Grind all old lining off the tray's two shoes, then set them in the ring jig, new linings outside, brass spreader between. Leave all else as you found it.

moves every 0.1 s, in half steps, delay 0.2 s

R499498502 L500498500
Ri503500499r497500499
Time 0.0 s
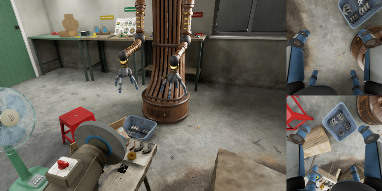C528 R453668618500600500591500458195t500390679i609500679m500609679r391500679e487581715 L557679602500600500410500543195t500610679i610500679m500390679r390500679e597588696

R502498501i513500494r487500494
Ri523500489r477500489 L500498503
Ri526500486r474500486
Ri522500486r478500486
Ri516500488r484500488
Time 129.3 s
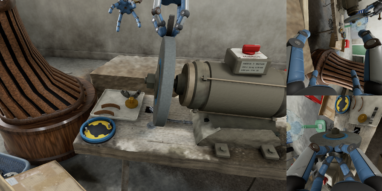C533 R520545415493586450572539557018t500481676i518497676m497518677r481504676e454467376 L469571593507547412556425464195t500610679i610500679m500390679r390500679e388509590

Rt498516490
Rt498516490
Rt498516490
Rt498516490
Rt498516490
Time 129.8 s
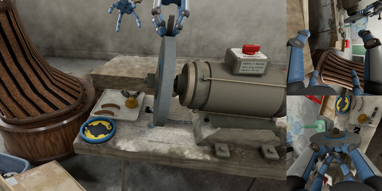C533 R520545415493586450572539557018t500481677i518497676m497518677r481504676e454467376 L469571593507547412556425464195t500610679i610500679m500390679r390500679e388509590

Rt498516490
Rt498516490
R497498500t498516490
Rt498516490
Rt498516490
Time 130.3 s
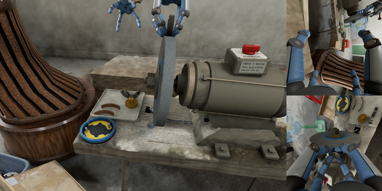C533 R520545415493586450572539557018t500481676i518497676m497518677r481504676e454467376 L469571593507547412556425464195t500610679i610500679m500390679r390500679e388509590

Rt498516490
Rt498516490
Rt498516490
Rt498516490
Rt498516490
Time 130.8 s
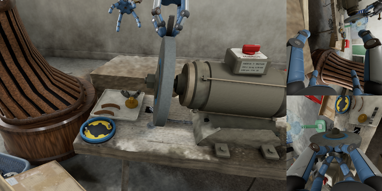C533 R520546415493586450572539557018t500481676i518497676m497518677r481504676e454467376 L469571593507547412556425464195t500610679i610500679m500390679r390500679e388509590

Rt498516490
Rt498516490
Rt498516490
Rt498516490
Rt498516490
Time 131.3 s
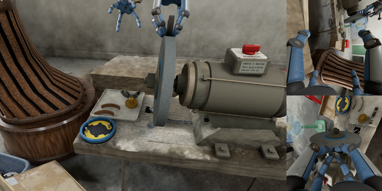C533 R520546415493586450572539557018t500481676i518497676m497518677r481504676e454467376 L469571593507547412556425464195t500610679i610500679m500390679r390500679e388509590

R497498500t498516490
Rt498516490
Rt498516490
R498498501t500513493i481503489m503479488r518496490
hold
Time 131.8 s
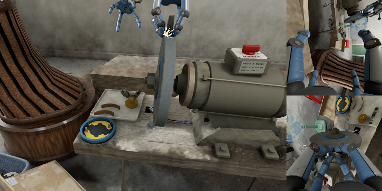C533 R520546415493586450572539557018t500481676i518497676m497518677r481504676e454467376 L469571593507547412556425464195t500610679i610500679m500390679r390500679e388509590

hold
hold
hold
hold
hold
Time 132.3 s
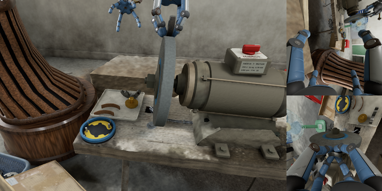C533 R520546415493586450572539557016t500481677i516494676m496517676r482506675e454467376 L469571593507547412556425464195t500610679i610500679m500390679r390500679e388509590

hold
hold
R497498500
hold
hold
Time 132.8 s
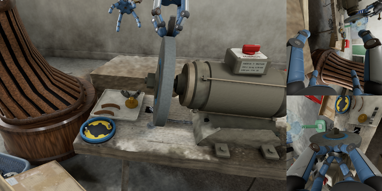C533 R520546415493586450572539557016t500481677i516494675m496517676r482506675e454467376 L469571593507547412556425464195t500610679i610500679m500390679r390500679e388509590

hold
hold
hold
hold
hold
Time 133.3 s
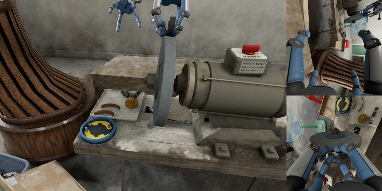C533 R520546415493586450572539557016t500481677i516493675m496517676r482506675e454467376 L469571593507547412556425464195t500610679i610500679m500390679r390500679e388509590

hold
hold
R497500500
hold
hold
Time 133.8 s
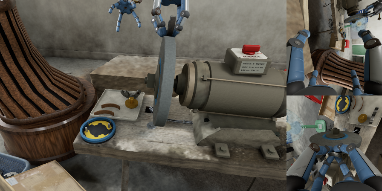C533 R520546415493586450572539557016t500481677i516493675m496516676r482506675e454467376 L469571593507547412556425464195t500610679i610500679m500390679r390500679e388509590

hold
hold
hold
hold
hold
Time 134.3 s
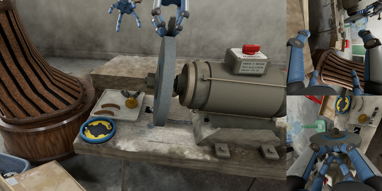C533 R520546415493586450572539557016t500481677i515493675m496516676r482506675e454467376 L469571593507547412556425464195t500610679i610500679m500390679r390500679e388509590

hold
hold
hold
hold
hold
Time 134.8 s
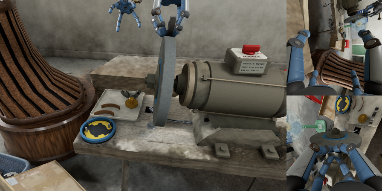C533 R520546415493586450572539557016t500481677i515493675m496516676r482506675e454467376 L469571593507547412556425464195t500610679i610500679m500390679r390500679e388509590

hold
hold
hold
hold
hold
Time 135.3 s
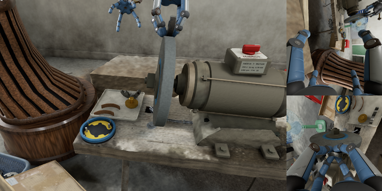C533 R520546415493586450572540557016t500481677i515493675m496516676r482506675e454467376 L469571593507547412556425464195t500610679i610500679m500390679r390500679e388509590

hold
hold
hold
hold
hold
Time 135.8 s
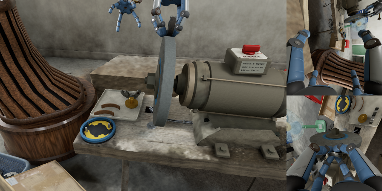C533 R520546415493586450572539557016t500481677i515493675m496516676r482506675e454467376 L469571593507547412556425464195t500610679i610500679m500390679r390500679e388509590

hold
hold
hold
hold
hold
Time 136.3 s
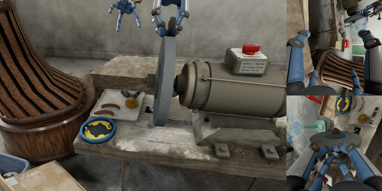C533 R520546415493586450572539557016t500481677i515492675m496516676r482506675e454467376 L469571593507547412556425464195t500610679i610500679m500390679r390500679e388509590

hold
hold
hold
hold
hold
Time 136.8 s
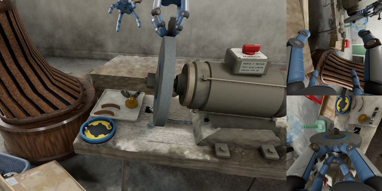C533 R520546415493586450572540557016t500481677i515492675m496516676r482506675e454467376 L469571593507547412556425464195t500610679i610500679m500390679r390500679e388509590

hold
hold
hold
hold
hold
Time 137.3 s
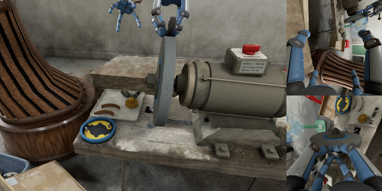C533 R520546415493586450572539557016t500481677i515492675m496516676r482506675e454467376 L469571593507547412556425464195t500610679i610500679m500390679r390500679e388509590

R498500501504500499500
R500500503507502499500
R498500504510502499500
R497502503510500499500
R497502503509500498500
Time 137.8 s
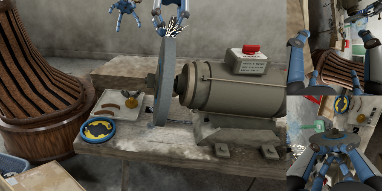C533 R520546415492588454573537558015t500481676i514492675m495516676r482507675e453467375 L469571593507547412556425464195t500610679i610500679m500390679r390500679e388509590

R498502504509500498500
R498504504510500499500
R497504503510502499500
R497504503510502499500
R497502503510500499500
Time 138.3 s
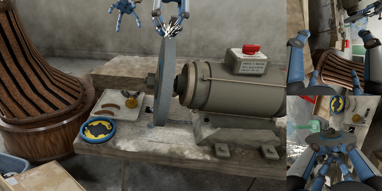C533 R520546417493592462573531561014t500482676i514492674m495516676r483507675e449468374 L469571593507547412556425464195t500610679i610500679m500390679r390500679e388509590

R497502503510500499500
R500502503510502499500
R498502501
R497502500504500499500
hold
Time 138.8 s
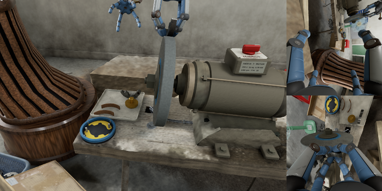C533 R521546418492594468574527562014t500482676i514492674m495516676r482507675e447469373 L469571593507547412556425464195t500610679i610500679m500390679r390500679e388509590

hold
R498502501503500500500
hold
hold
R497502500502500499500
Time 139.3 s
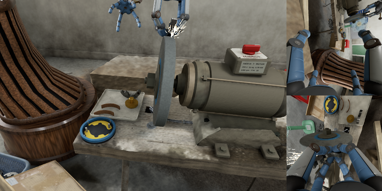C533 R521547418492595470573526563014t500482676i514491674m495516676r483507675e446470373 L469571593507547412556425464195t500610679i610500679m500390679r390500679e388509590

hold
R497502500504500499500
hold
R497502500
hold
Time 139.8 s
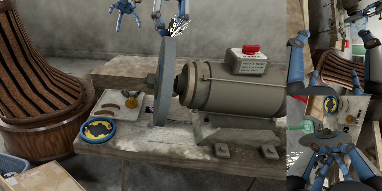C533 R521547418493596472574524563014t500482676i514491674m495516676r483507675e445470372 L469571593507547412556425464195t500610679i610500679m500390679r390500679e388509590

R498502501503502500500
hold
R497502500502500499500
R496502501502500499500
R497502500503500500500
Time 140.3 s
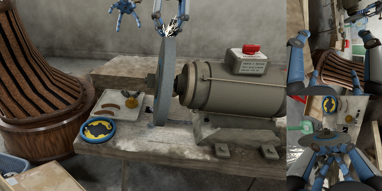C533 R521547418493596473574523563014t500482676i513491674m496516676r483508675e445470372 L469571593507547412556425464195t500610679i610500679m500390679r390500679e388509590

R498502501
R498502501503500500500
hold
R497500500502500499500
R497500500503500497500
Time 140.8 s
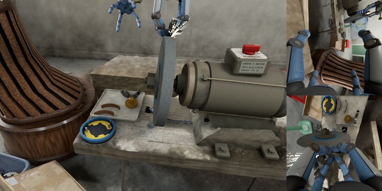C533 R521547419492596475574523564014t500482676i513491674m496516676r483508675e444470372 L469571593507547412556425464195t500610679i610500679m500390679r390500679e388509590

hold
R497502500503500500500
hold
hold
R498502501502500499500
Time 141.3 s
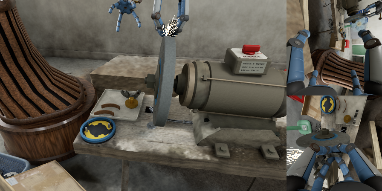C533 R521547419493597476574521564014t500482676i513491674m496516676r483508675e443471372 L469571593507547412556425464195t500610679i610500679m500390679r390500679e388509590

hold
R497500500
hold
hold
hold
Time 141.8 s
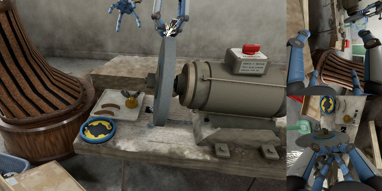C533 R521547419493597477574521564014t500482676i513491674m496516676r483508675e443471372 L469571593507547412556425464195t500610679i610500679m500390679r390500679e388509590

hold
hold
hold
hold
hold
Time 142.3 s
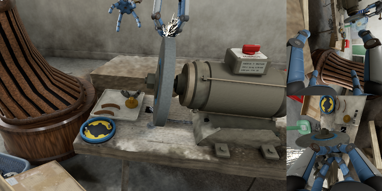C533 R521547419493597477574520564014t500482676i513491674m496516676r483508675e443471372 L469571593507547412556425464195t500610679i610500679m500390679r390500679e388509590

R496500501504500499500
R497500503507502499500
R498500501508502501500
R498502501508500501500
R498500504507500499500
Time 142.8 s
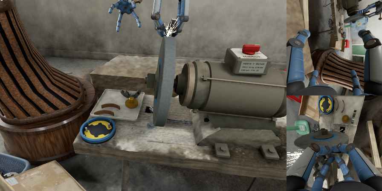C533 R521547419493598481574518564014t500482676i513491674m496516676r483508675e441471371 L469571593507547412556425464195t500610679i610500679m500390679r390500679e388509590

R498500504509500498500
R498500504509500498500
R498498501507502499500
R497498503507502499500
R497500503507500499500
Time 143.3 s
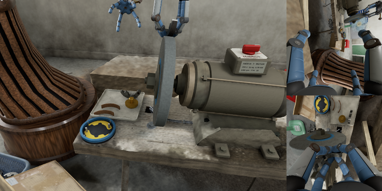C533 R521547421493599488575513565014t500482676i513491674m496516676r483508675e439473371 L469571593507547412556425464195t500610679i610500679m500390679r390500679e388509590

R498498504507500499500
R497496503507500499500
hold
R498498501503500500500
hold
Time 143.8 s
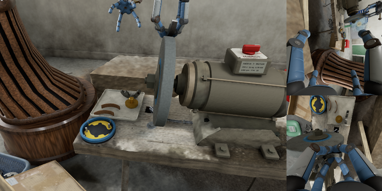C533 R520548421494600494575509566014t500482676i513491674m496516676r483508675e436474370 L469571593507547412556425464195t500610679i610500679m500390679r390500679e388509590

R498496501502502499500
hold
R498496501502500499500
R497498503
R497498503502500499500
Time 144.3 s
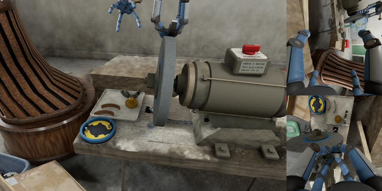C533 R521548422494600496575507565014t500482676i513491674m496516676r483508675e436474371 L469571593507547412556425464195t500610679i610500679m500390679r390500679e388509590

R498498501503500500500
hold
R498496501
R497496503502500499500
hold
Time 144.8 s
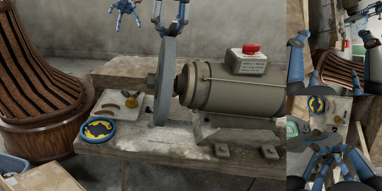C533 R521548422493600497575507565014t500482676i513491674m496516676r483508675e435475371 L469571593507547412556425464195t500610679i610500679m500390679r390500679e388509590

hold
R498498501502500499500
hold
R498496501503500500500
hold
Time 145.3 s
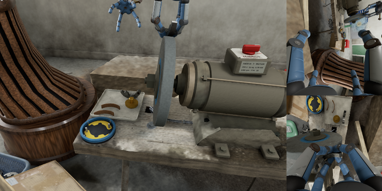C533 R521548422494600499575505566014t500482676i513491674m496516676r483508675e434475371 L469571593507547412556425464195t500610679i610500679m500390679r390500679e388509590

hold
hold
R496498501502500499500
hold
R497496503503500500500
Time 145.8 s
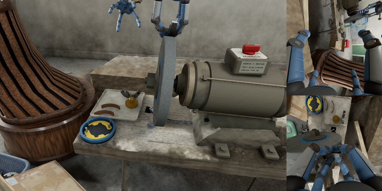C533 R521548422494600501575504565014t500482676i513491674m496516676r483508675e434475370 L469571593507547412556425464195t500610679i610500679m500390679r390500679e388509590

hold
hold
hold
R498496501502502499500
hold
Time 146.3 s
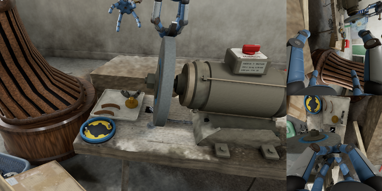C533 R521548423494600502575503566014t500482676i513491674m496516676r483508675e433476371 L469571593507547412556425464195t500610679i610500679m500390679r390500679e388509590

hold
hold
hold
R497498500
hold
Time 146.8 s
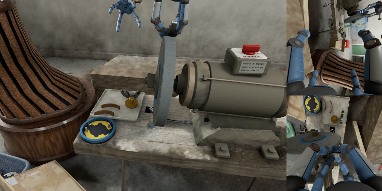C533 R521548423494600503576502565014t500482676i513491674m496516676r483508675e433476371 L469571593507547412556425464195t500610679i610500679m500390679r390500679e388509590

hold
hold
R498496501
hold
hold
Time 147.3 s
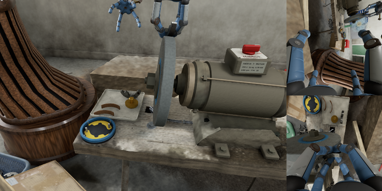C533 R521548423494600503576502565014t500482676i513491674m496516676r483508675e433476371 L469571593507547412556425464195t500610679i610500679m500390679r390500679e388509590

hold
hold
hold
hold
hold
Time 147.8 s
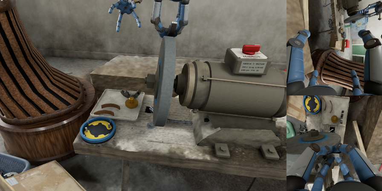C533 R521548423494600503576502565014t500482676i513491674m496516676r483508675e433476371 L469571593507547412556425464195t500610679i610500679m500390679r390500679e388509590

hold
hold
hold
hold
hold
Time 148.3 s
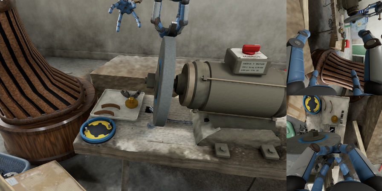C533 R521548423494600503576502565014t500482676i513491674m496516676r483508675e433476371 L469571593507547412556425464195t500610679i610500679m500390679r390500679e388509590

hold
hold
hold
hold
hold
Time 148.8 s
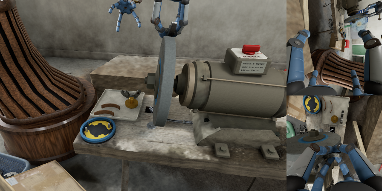C533 R521548423494600503576502565014t500482676i513491674m496516676r483508675e433476371 L469571593507547412556425464195t500610679i610500679m500390679r390500679e388509590

hold
hold
hold
hold
hold
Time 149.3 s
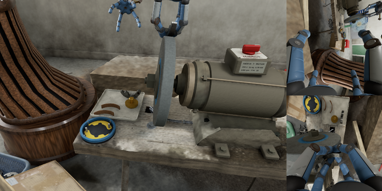C533 R521548423494600503576502565014t500482676i513491674m496516676r483508675e433476371 L469571593507547412556425464195t500610679i610500679m500390679r390500679e388509590

hold
hold
hold
hold
hold
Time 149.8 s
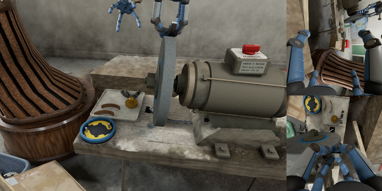C533 R521548423494600503576502565014t500482676i513491674m496516676r483508675e433476371 L469571593507547412556425464195t500610679i610500679m500390679r390500679e388509590

hold
hold
hold
hold
hold
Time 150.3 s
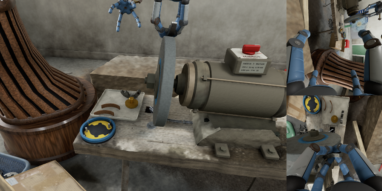C533 R521548423494600503576502565014t500482676i513491674m496516676r483508675e433476371 L469571593507547412556425464195t500610679i610500679m500390679r390500679e388509590

hold
hold
hold
hold
hold
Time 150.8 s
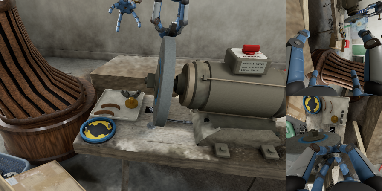C533 R521548423494600503576502565014t500482676i513491674m496516676r483508675e433476371 L469571593507547412556425464195t500610679i610500679m500390679r390500679e388509590

hold
hold
hold
hold
hold
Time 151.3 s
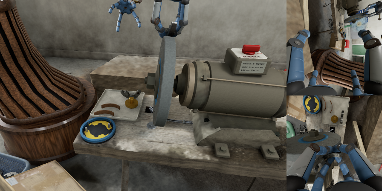C533 R521548423494600503576502565014t500482676i513491674m496516676r483508675e433476371 L469571593507547412556425464195t500610679i610500679m500390679r390500679e388509590

hold
hold
hold
hold
hold
